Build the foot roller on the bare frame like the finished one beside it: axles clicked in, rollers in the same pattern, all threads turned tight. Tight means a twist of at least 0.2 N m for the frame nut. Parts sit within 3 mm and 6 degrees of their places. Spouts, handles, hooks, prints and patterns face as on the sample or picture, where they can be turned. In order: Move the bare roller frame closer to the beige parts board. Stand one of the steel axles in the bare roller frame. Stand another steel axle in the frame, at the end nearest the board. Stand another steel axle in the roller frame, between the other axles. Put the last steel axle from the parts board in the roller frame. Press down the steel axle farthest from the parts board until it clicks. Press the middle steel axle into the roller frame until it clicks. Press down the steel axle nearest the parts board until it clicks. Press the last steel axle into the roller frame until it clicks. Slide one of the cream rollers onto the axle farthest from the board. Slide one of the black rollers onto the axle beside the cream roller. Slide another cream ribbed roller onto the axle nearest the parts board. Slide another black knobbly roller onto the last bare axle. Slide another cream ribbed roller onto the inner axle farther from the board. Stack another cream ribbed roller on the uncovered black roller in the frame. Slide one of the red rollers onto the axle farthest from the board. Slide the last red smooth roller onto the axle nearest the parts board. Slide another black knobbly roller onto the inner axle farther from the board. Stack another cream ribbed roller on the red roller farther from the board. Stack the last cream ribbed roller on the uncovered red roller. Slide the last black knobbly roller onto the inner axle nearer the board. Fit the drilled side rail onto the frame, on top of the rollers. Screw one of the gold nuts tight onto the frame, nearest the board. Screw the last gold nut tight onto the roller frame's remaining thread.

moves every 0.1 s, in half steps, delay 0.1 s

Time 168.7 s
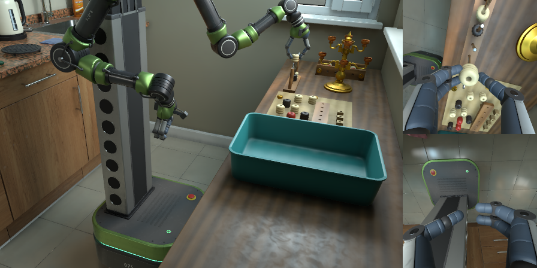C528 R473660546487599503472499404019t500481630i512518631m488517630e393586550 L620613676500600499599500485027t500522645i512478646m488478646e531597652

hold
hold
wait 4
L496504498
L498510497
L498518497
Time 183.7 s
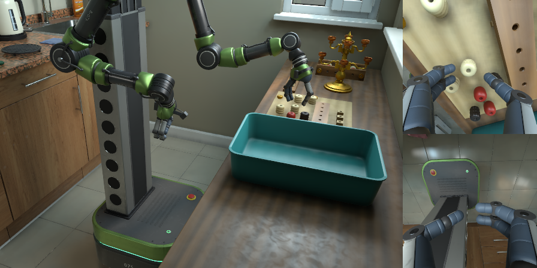C528 R473660546487599503472499404019t500481630i512518631m488517630e393586550 L608638596500600499565500424052t500535645i512466647m488467647e515604630

L498520501502500499500t500496501i500504500m500504500
L498540501i500505500m500505500
L498550501t500495500i500505500m500505500
L498538501t500495500i500505500m500505500
L498522501t500495500i500506500m500505500
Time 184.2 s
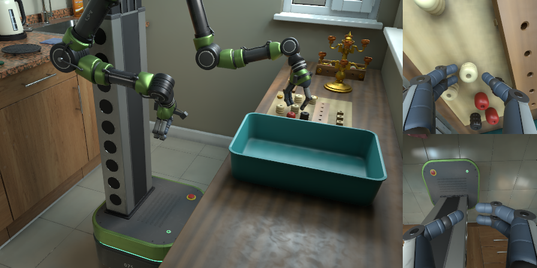C528 R473660546487599503472499404019t500481630i512518631m488517630e393586550 L608644596500600500565500424043t500530646i512470647m488471647e514604631

Lt500495500i500506500m500505500
Lt500495500i500506500m500505500
Lt500495500i500506500m500505500
Lt500495500i500506500m500505500
L497496499t500500499i500506500m500501500
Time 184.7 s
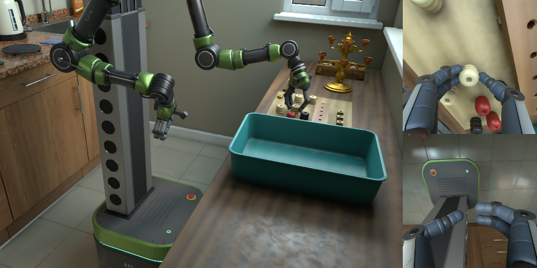C528 R472660546487599503472499404019t500481630i512518631m488517630e393586550 L608646596500600500565500424029t500524646i512478647m488477647e514605631

L498484501500498500500t500496499i500503499m500503499
L501468504500494500500t500491497i500506498m500507498
L505440521500486500500t500485495i500508496m500510496
L506418542500480500500i500509496
L511408570500476500500i500510497m500511497
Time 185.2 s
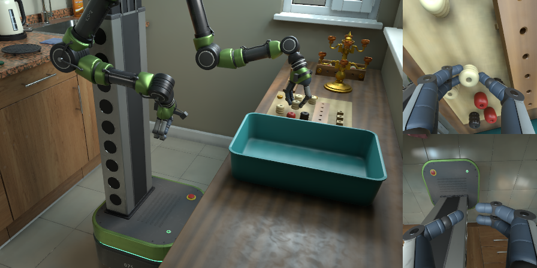C528 R473660546487599503472499404019t500481630i512518631m488517630e393586550 L608640598500600500569500427026t500522645i512479647m488478647e514604631

L514412589500478500500
L518424606500480500500
L519434615501482502500i500511497
L520442619501482502500
L522448623501484502500
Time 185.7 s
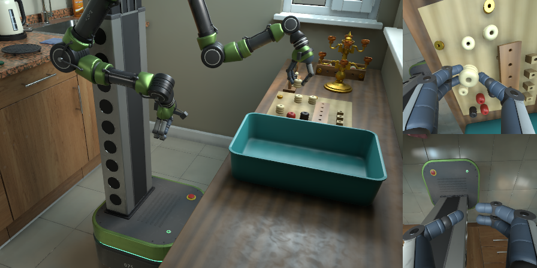C528 R473660546487599503472499404019t500481630i512518631m488517630e393586550 L612623618500600500579500439026t500522645i512479647m488478647e519603634

L520454624502486499500
L521456625502488499500
L520460626502488499500
L521462625500488500500
L523466627500488500500
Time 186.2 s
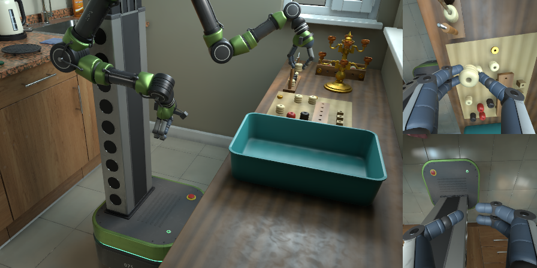C528 R473660546487599503472499404019t500481630i512518631m488517630e393586550 L617614644500600500585500447026t500522645i512479647m488478647e527600642

L521468628500488500500
L521470628503488501500
L521474628503486501500
L521478628502484499500
L521486628500480500500
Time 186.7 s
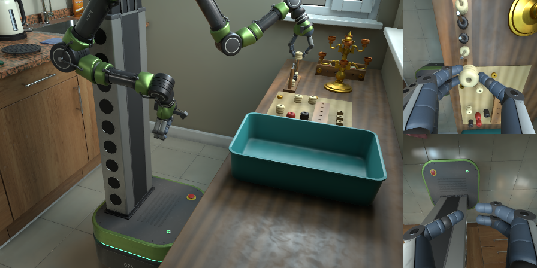C528 R473660546487599503472499404019t500481630i512518631m488517630e393586550 L623608672500600500589500455026t500522645i512479647m488478647e536594653

L520502624500476500500
L519520610502474499500
L512532579502476499500
L506534544502482499500
L501524516502488499500
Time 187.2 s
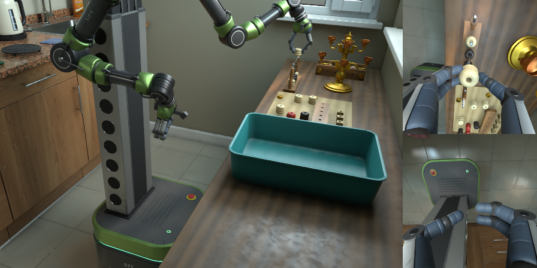C528 R473660546487599503472499404019t500481630i512518631m488517630e393586550 L628611695499600500596500471026t500522645i512479647m488478647e540589663

hold
hold
hold
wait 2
L498496497
L497496495
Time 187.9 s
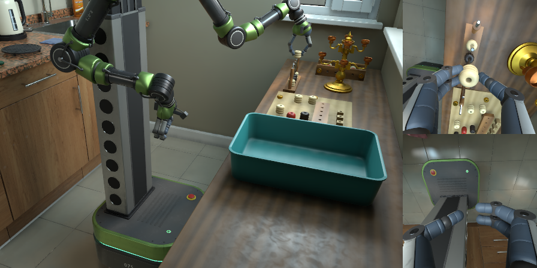C528 R473660546487599503472499404019t500481630i512518631m488517630e393586550 L628613696500600500597500475026t500522645i512479647m488478647e540589663

hold
hold
hold
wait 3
L497502499
L497510502
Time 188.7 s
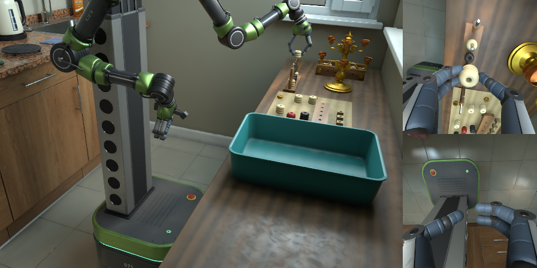C528 R473660546487599503472499404019t500481630i512518631m488517630e393586550 L628613696500600500597500475026t500522645i512479647m488478647e540589663

L497518502
L497526502
L497540499
L496556498
L497574499
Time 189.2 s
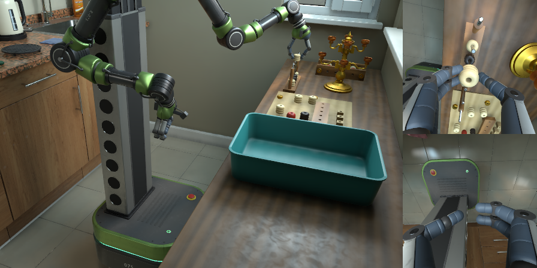C528 R473660546487599503472499404019t500481630i512518631m488517630e393586550 L628619696500600500597500475026t500522645i512479647m488478647e538590663

L497586499
L497576499t500488497i500511496m500512496
L496556498
L499528498
hold
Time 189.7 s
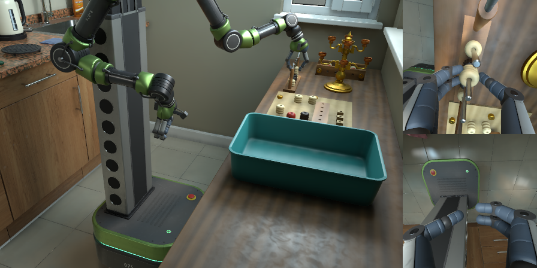C528 R473660546487599503472499404019t500481630i512518631m488517630e393586550 L628634696500600500597500475026t500522645i512480646m488479646e535593661

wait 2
L497496499t500490497i500508498m500508498
L497494499t500497499i500503499m500503499
L497492499t500501500i500499500m500499500
L499488498t500502500i500498500m500498500
L499482498500502500500t500503500i500497500m500497500
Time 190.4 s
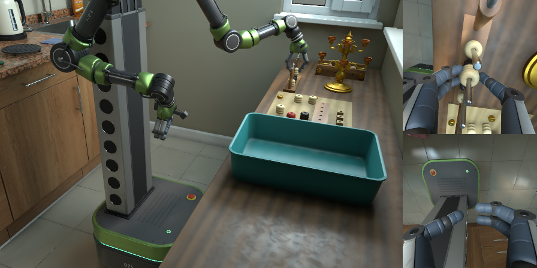C528 R473660546487599503472499404019t500481630i512518631m488517630e393586550 L628635696500600500597500475028t500523645i512479647m488478647e535593661

L497472495t500504500i500496500m500496500
L490462475500508500500t500511500i500489500m500489500
L480456448500512500500t500509500m500491500
L469466415500518500500i500492500
L461482389500520500500
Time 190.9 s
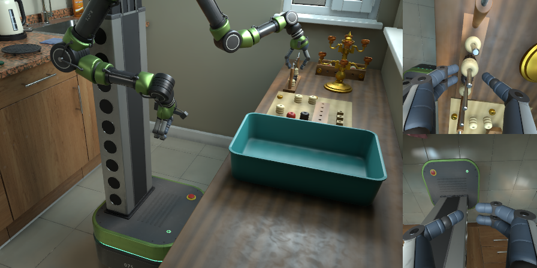C528 R473660546487599503472499404019t500481630i512518631m488517630e393586550 L627629693500600500596500471047t500533646i512470647m488469647e535593660

L457494375500520500500
L456500370500520500500
L454502370498520501500
L454502370498520501500
L454502370498520501500
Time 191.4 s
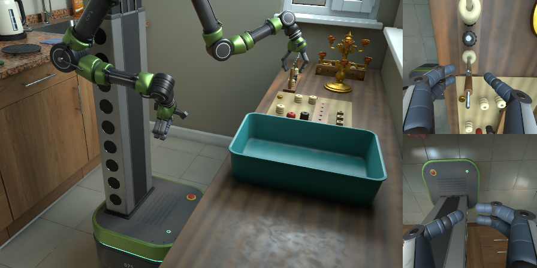C528 R473660546487599503472499404019t500481630i512518631m488517630e393586550 L618628668500600501591500458052t500535646i512466647m488466647e525600649

L455502371498520501500
L456502370497520499500
L456502370497520499500
L456502370499520498500
L455502371500520500500
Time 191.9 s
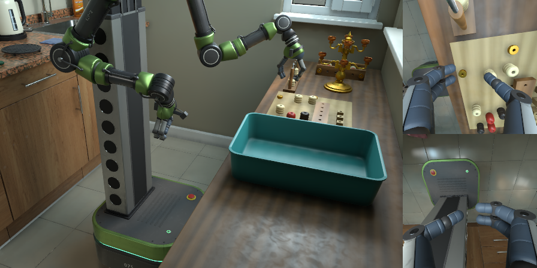C528 R473660546487599503472499404019t500481630i512518631m488517630e393586550 L608628640500600500583500445052t500535646i512466647m488466647e514605640

L455502371500518500500
L454504370498520501500
L456504370498520501500
L456506373498520501500
L462518386498520501500
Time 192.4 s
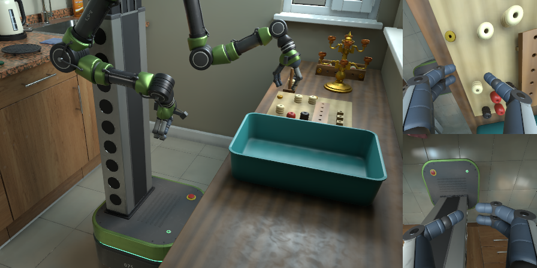C528 R472660546487599503472499404019t500481630i512518631m488517630e393586550 L598629613500600500574500433052t500535646i512466647m488466647e506606635

L467534404498518501500
L478546438497514499500
L489544469497510499500
L494530492
hold
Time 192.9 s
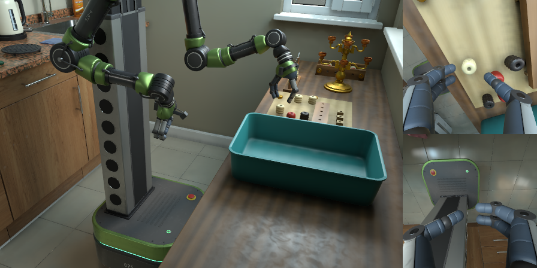C528 R472660546488599503472499404019t500481630i512518631m488517630e393586550 L592636594500600500566500425052t500535646i512466647m488466647e502607633

L498504501
hold
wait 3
L499500503
hold
hold
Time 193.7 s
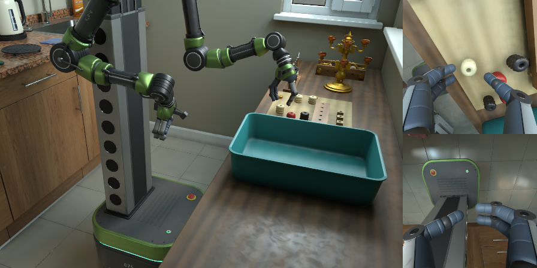C528 R472660546488599503472499404019t500481630i512518631m488517630e393586550 L592638594500600499565499424052t500535646i512466647m488466647e502607633

hold
L500520500502500499500t500496500i500504500m500504500
L500540500t500495500i500505500m500505500
L498548501t500495500i500505500m500505500
L498538501t500495500i500505500m500505500
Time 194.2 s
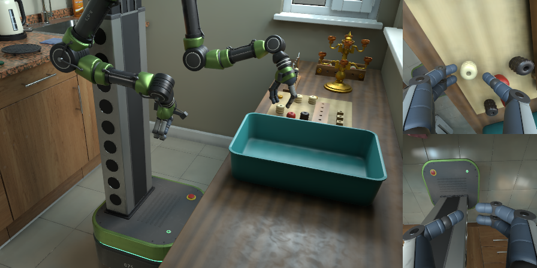C528 R472660546488599503472499404019t500481630i512518631m488517630e393586550 L592642594500600500565500424045t500531646i512469647m488470647e501607633

L500522500500500500500t500495500i500505500m500505500
Lt500495500i500505500m500505500
Lt500495500i500505500m500505500
Lt500495500i500505500m500505500
Lt500495500i500505500m500506500
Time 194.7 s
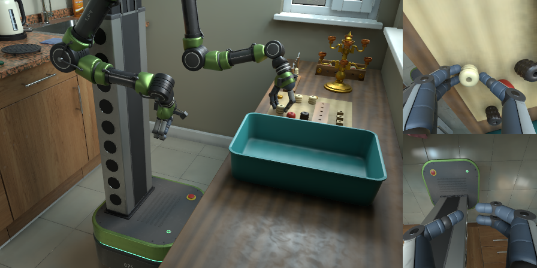C528 R472660546488599503472499404019t500481630i512518631m488517630e393586550 L592646594500600500565500424031t500524646i512476647m488476647e500607634

L498496501t500500499i500505500m500501500
L498482501500498500500t500495499i500503499m500504499
L501464504500494500500t500490496i500506497m500508497
L507436522500488500500t500487496i500507497m500509497
L514414546500484500500t500490497i500506498m500507498
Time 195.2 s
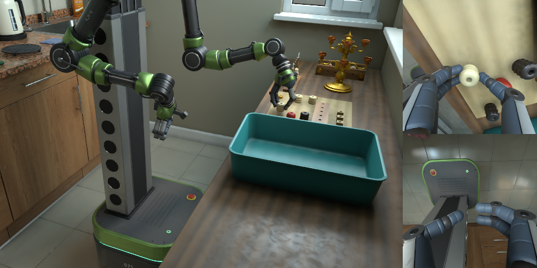C528 R472660546487599503472499404019t500481630i512518631m488517630e393586550 L592643595500600500566500425028t500523645i512479646m488478647e500607634

L523406574500482500500m500508498
L530410595500482500500
L535422609500482500500t500490497i500507498m500509497
L538432617500484500500t500489497i500508498m500510497
L540440620501486502500t500488496i500509497m500511496
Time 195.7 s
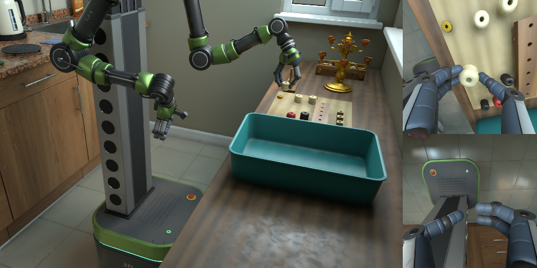C528 R472660546488599503472499404019t500481630i512518631m488517630e393586550 L598624612500600499575499434027t500522645i512479646m488478647e507606634

L539446623503488501500
L540452625503490501500
L541456626502490499500
L543460628500490500500
L541462629500490500500
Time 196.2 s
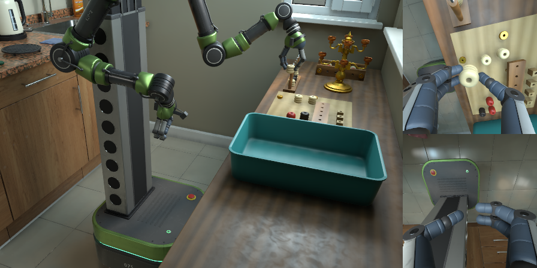C528 R473660546488599503472499404019t500481630i512518631m488517630e393586550 L608614638500600500581500441027t500522645i512479646m488478646e519603640

L541464629500490500500
L541468629502488499500
L542474631502486499500
L542482631502484499500
L540498627502482499500
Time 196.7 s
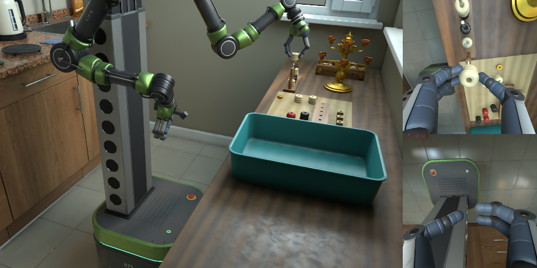C528 R473660546487599503472499404019t500481630i512518631m488517630e393586550 L617607666500600500586500448027t500522645i512479646m488478646e531597650

L536516615502480499500
L524530583502480499500
L512534547502484499500
L504526517502490499500
hold
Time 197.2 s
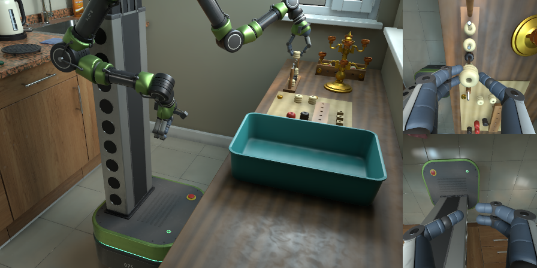C528 R473660546487599503472499404019t500481630i512518631m488517630e393586550 L624612686500600500592500460027t500522645i512479646m488478646e537592659

hold
hold
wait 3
L496496498
L495496496
hold
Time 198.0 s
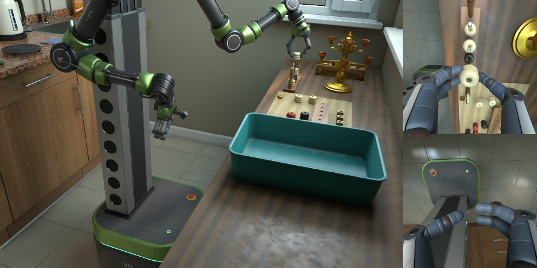C528 R473660546487599503472499404019t500481630i512518631m488517630e393586550 L624613686500600500592500461027t500522645i512479646m488478646e536592659

hold
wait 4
L498504501
L497510502
L497518502
L498526501
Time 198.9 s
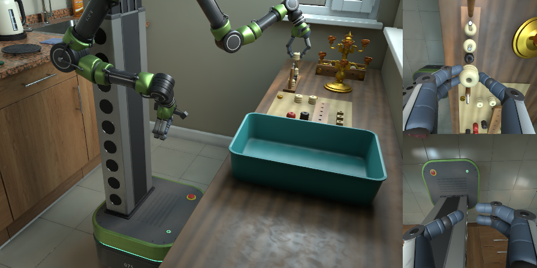C528 R473660546487599503472499404019t500481630i512518631m488517630e393586550 L624614686500600500592500461027t500522645i512479646m488478646e536593659

L497540499
L497556499
L497576499
L499586498
L499578498
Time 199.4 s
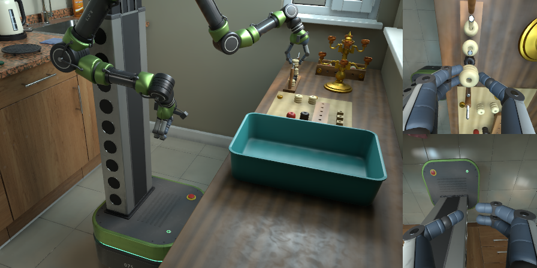C528 R473660546487599503472499404019t500481630i512518631m488517630e393586550 L624624686500600500592500461027t500522645i512479646m488478646e533595658

L499556498
L497530499
hold
hold
hold
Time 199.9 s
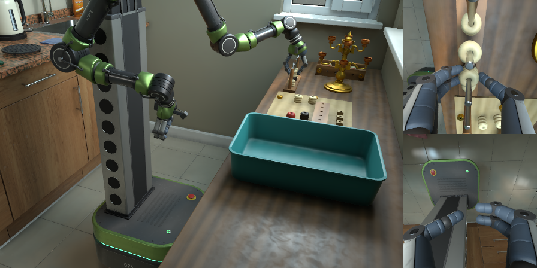C528 R473660546487599503472499404019t500481630i512518631m488517630e393586550 L624636686500600500592500461027t500522645i512479646m488478646e531596657

hold
L499494498t500494499i500504499m500506499
Lt500501500i500501500m500501500
L499492498t500501500i500499500m500499500
L499490498t500502500i500497500m500497500
L499480498t500503500i500496500m500496500
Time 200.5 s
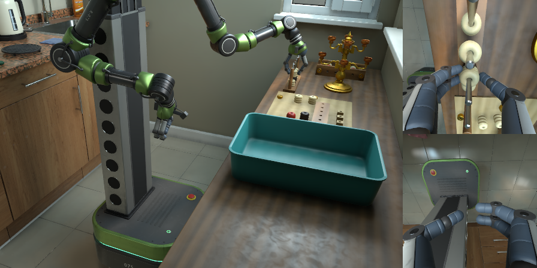C528 R473660546487599503472499404019t500481630i512518631m488517630e393586550 L624635686500600500592500461030t500524645i512478646m488476647e531596657

L497468495t500508500i500491500m500492500
L491444472500504500500t500510500i500490500m500491500
L483426446500510500500
L476428410500518500500
L469444386500524500500
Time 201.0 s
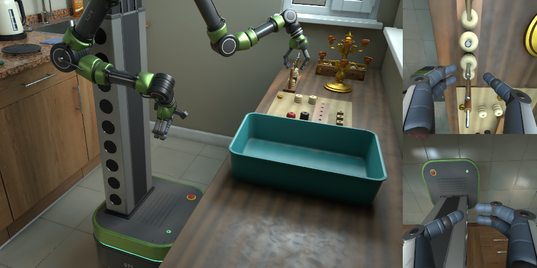C528 R473660546487599503472499404019t500481630i512518631m488517630e393586550 L623625681501600500591500458050t500534645i512467646m488467647e531596656

L465466369498524501500
L464482363498522501500
L464494363498520501500
L464500363500518500500
L464506363500518500500
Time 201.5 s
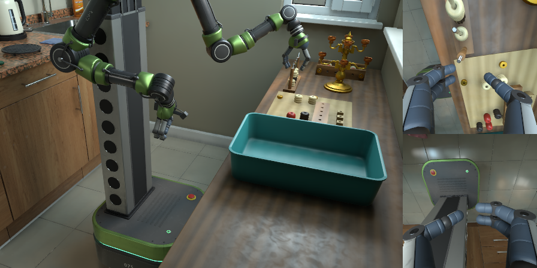C528 R473660546487599503472499404019t500481630i512518631m488517630e393586550 L615620653500600500583500444052t500535645i512466646m488466647e525600646

L464508360498516501500
L464510360498518501500
L465512362498518501500
L465514362498520501500
L468514363498520501500
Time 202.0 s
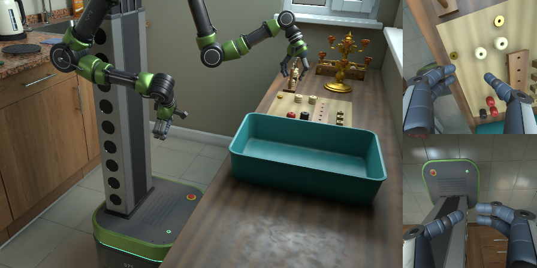C528 R473660546487599503472499404019t500481630i512518631m488517630e393586550 L607622624500600500575500433052t500535645i512466646m488466647e517604637

L470514361500522500500
L472516362500526500500
L477520361499528498500
L481528364497528499500
L485542373497526499500
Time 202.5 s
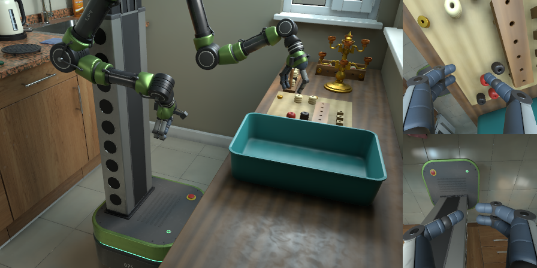C528 R472660546487599503472499404019t500481630i512518631m488517630e393586550 L601626594500600501561501421052t500535645i512466646m488466647e514604630

L487554388498522501500
L492558423498516501500
L495552460
L498534487
hold
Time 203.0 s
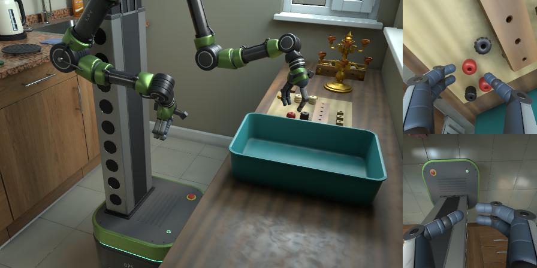C528 R473660545487599503472499404019t500481630i512518631m488517630e393586550 L599637576499600501551501414052t500535645i512466646m488466647e515604625

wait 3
L498498501
hold
L499498503
hold
hold
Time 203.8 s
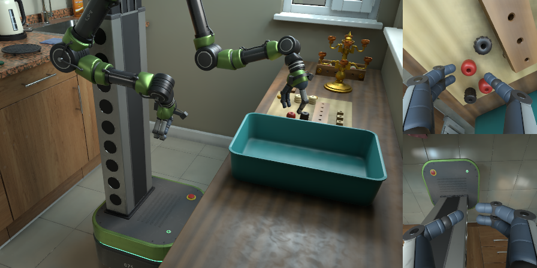C528 R472660546487599503472499404019t500481630i512518631m488517630e393586550 L599638576499600500551500414052t500535645i512466646m488466647e515604626

hold
L498522501t500496500i500504500m500504500
L498540501499500498500t500495500i500505500m500505500
L497550502m500505500
L497538502t500495500i500505500m500505500
L498522501t500495500i500505500m500506500
